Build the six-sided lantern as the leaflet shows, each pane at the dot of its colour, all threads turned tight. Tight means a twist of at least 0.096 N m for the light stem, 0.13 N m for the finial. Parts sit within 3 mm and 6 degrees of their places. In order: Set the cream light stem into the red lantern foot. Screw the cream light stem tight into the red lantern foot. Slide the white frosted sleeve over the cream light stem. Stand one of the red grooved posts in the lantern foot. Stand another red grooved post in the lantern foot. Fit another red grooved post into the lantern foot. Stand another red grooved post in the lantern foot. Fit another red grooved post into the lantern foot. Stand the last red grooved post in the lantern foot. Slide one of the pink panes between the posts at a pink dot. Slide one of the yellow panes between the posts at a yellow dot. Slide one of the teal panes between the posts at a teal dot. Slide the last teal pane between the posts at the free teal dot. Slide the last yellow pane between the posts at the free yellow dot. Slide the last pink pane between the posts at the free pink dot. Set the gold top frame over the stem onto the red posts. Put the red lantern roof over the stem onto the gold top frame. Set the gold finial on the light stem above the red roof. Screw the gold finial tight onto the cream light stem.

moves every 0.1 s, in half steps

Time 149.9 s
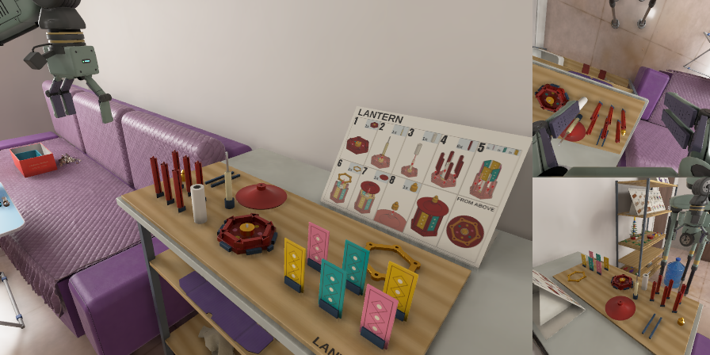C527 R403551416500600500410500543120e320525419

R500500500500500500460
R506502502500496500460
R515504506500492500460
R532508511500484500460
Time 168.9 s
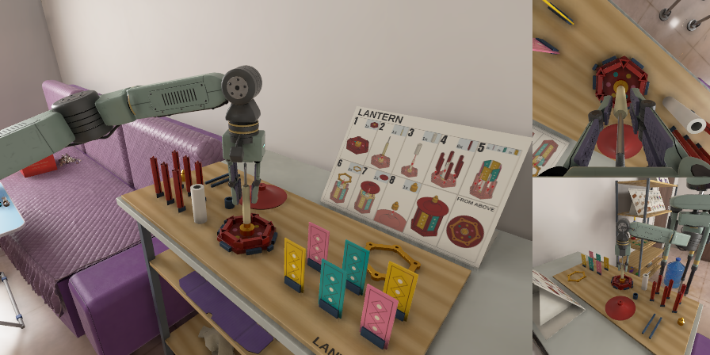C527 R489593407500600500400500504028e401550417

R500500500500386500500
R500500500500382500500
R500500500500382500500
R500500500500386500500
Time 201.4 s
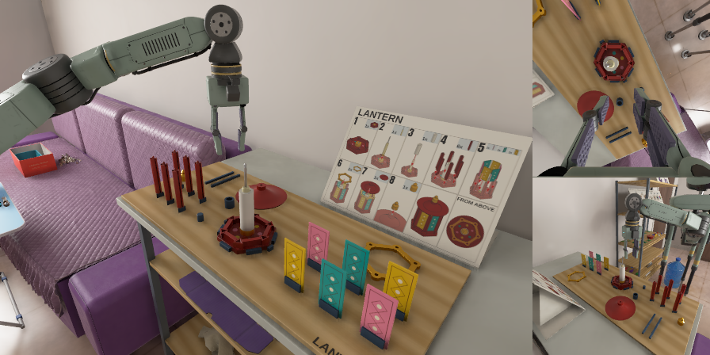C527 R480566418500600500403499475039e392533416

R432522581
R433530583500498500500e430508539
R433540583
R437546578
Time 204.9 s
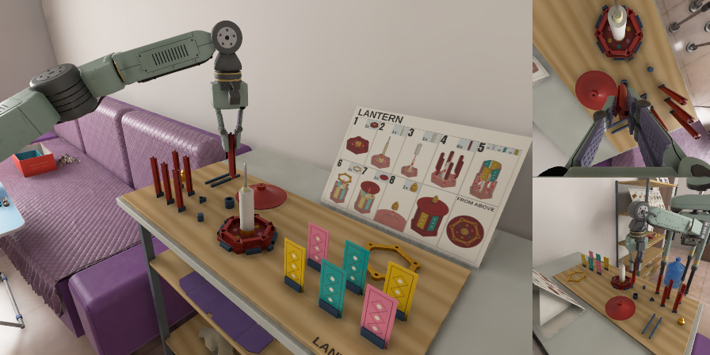C527 R478573439500600499403500474017e395537417

R576500412
R574500410
R572504406
R563512405
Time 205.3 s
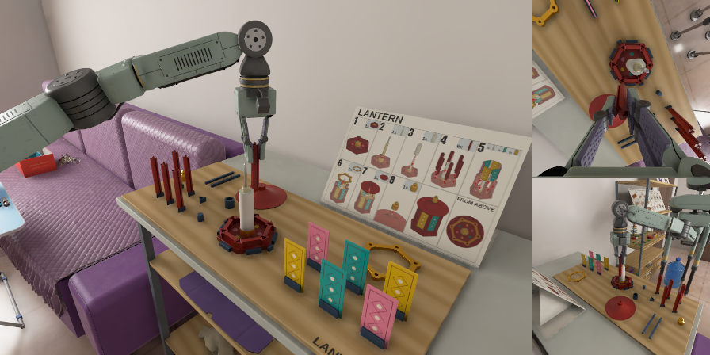C527 R496573418499600500403499475017e410538404

R542528404500502497500
R522544405
R502554415
R493552431
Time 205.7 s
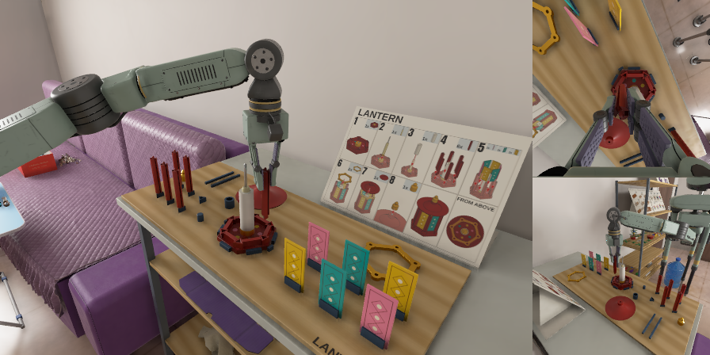C527 R500582400500600500403500476017e412541403

R490544459
R494530484
R498518496
hold
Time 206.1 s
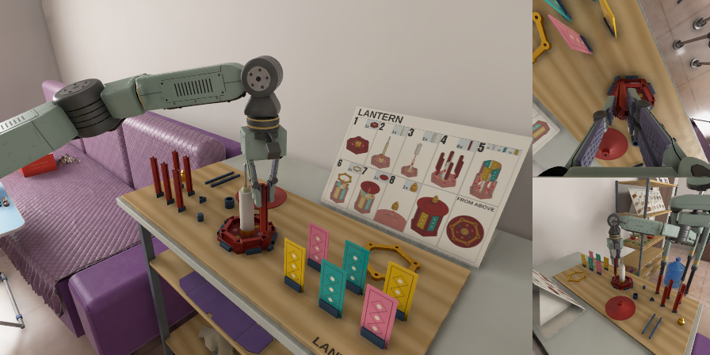C527 R499588396500600500403500476017e411543406

R500500500
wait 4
R500508500
R500516500502498501500
R500520500
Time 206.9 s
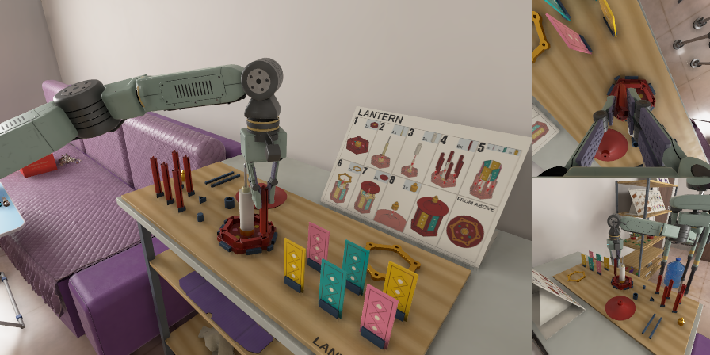C527 R499589396500600500403500475017e411544406

R500518500
R500516500
R500514500
hold
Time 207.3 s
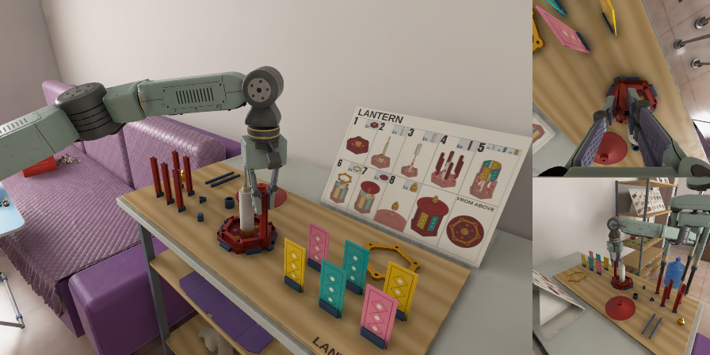C527 R499592396500600500403500475017e411545407

hold
hold
R500500500500500500514
R500498500
hold
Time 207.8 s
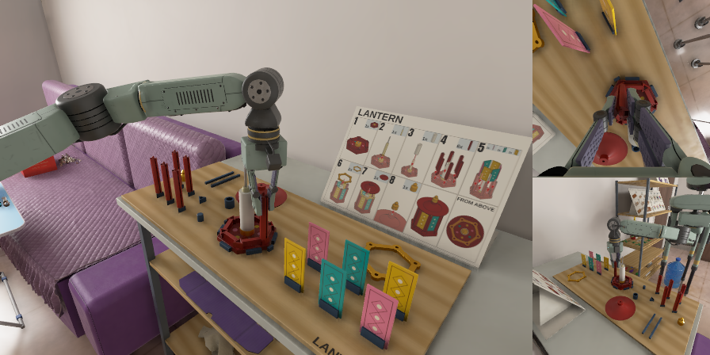C527 R499593396500600500403500475017e411545407

R500494500
R500480500
R500462500
R500436500
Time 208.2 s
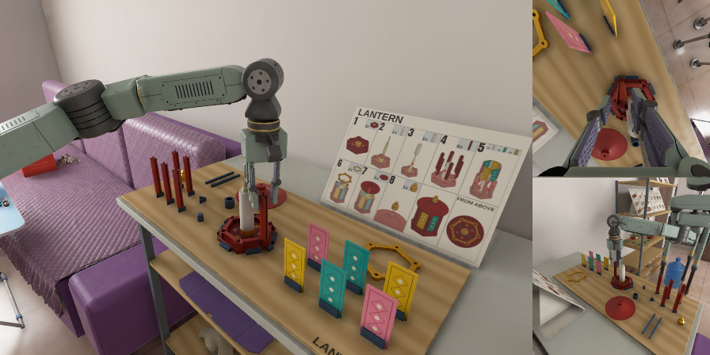C527 R499588396500600500403500475032e411544406

R496416502500500500508
R481402509
R460406521
R434428537
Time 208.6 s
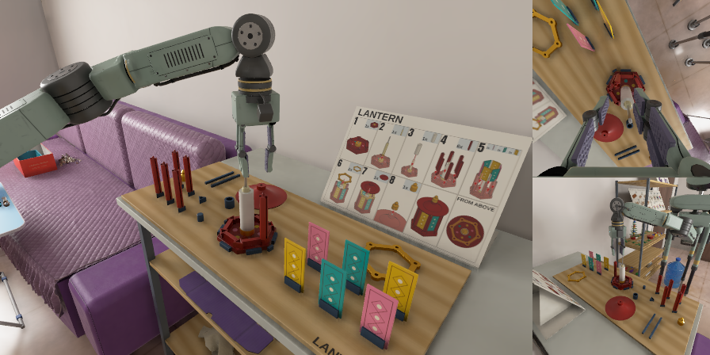C527 R495571398500600500403500475040e409535404

R415456547
R402482555
R396496559
R396504559e395490557
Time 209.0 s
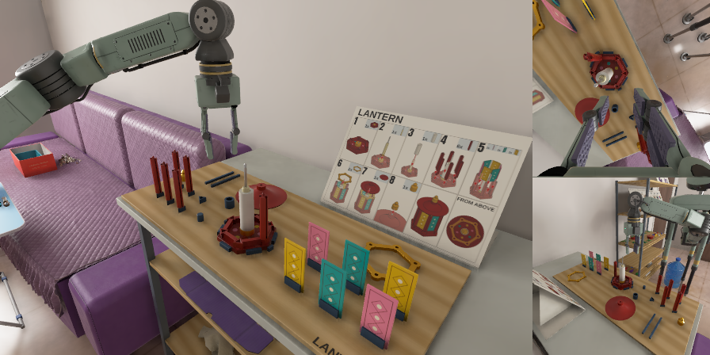C527 R474565410501600501403501475040e390531416

R398508560
R403518563
R408530570
R416546575
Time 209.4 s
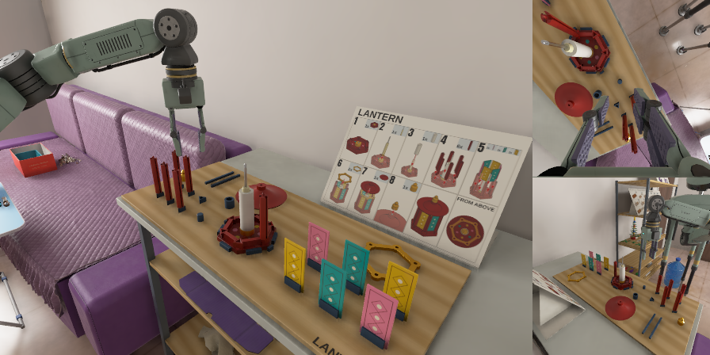C527 R456568421501600501403501475040e369531425

R426554575499498502500
R441554568
R454548558
R472538536
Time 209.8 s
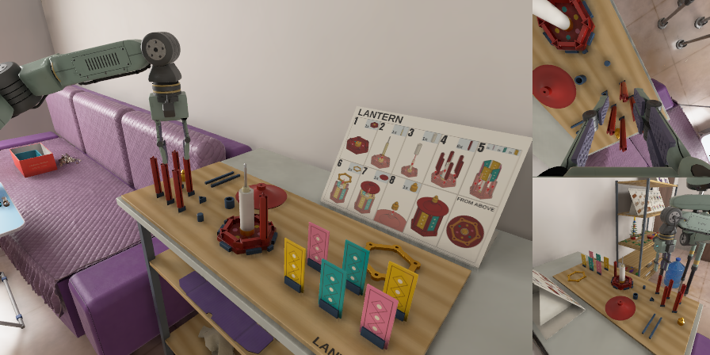C527 R442579435500600500403500474040e355538430

R484530518
R495516504
hold
hold
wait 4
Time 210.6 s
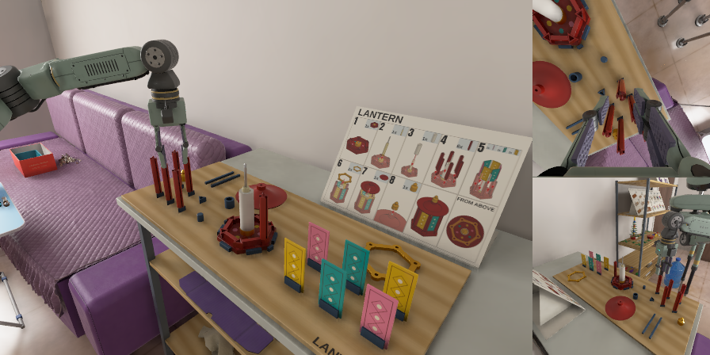C527 R441582437500600500403500474040e353540431

R500516503
R500534503
R500552500
R500560497498498499470
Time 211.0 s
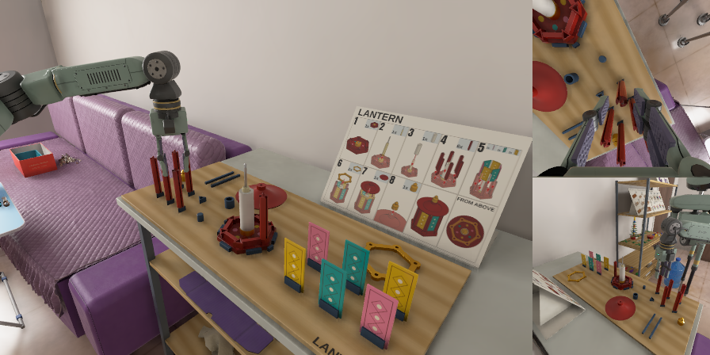C527 R441590437500600500403500474040e352543432

R498552499
R500536500
R500516500
R500506500
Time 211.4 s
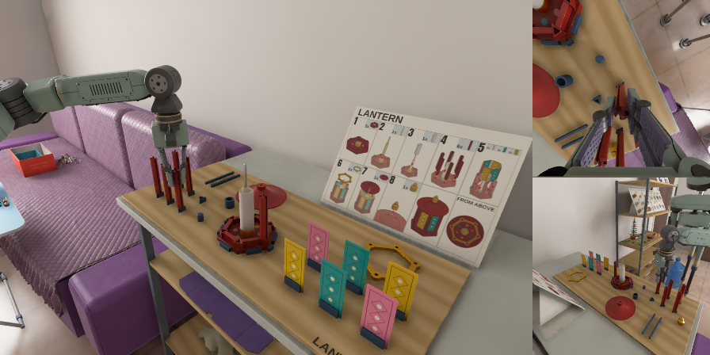C527 R441596437500600500404500473018e351547434

hold
hold
hold
hold
R500484500
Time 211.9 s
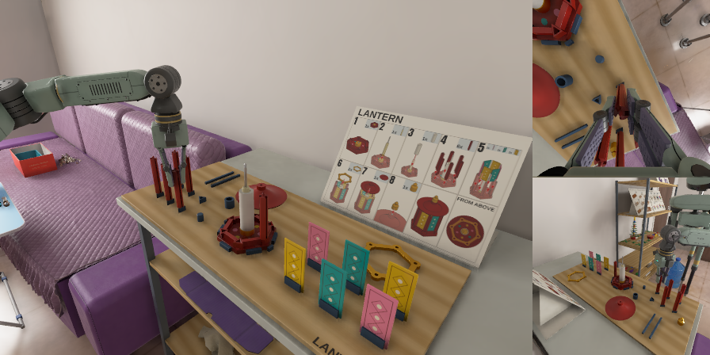C527 R441596437500600500404500473018e351547434

R503466500
R511452491500494500500
R521452478500484500500
R535462461502474501500
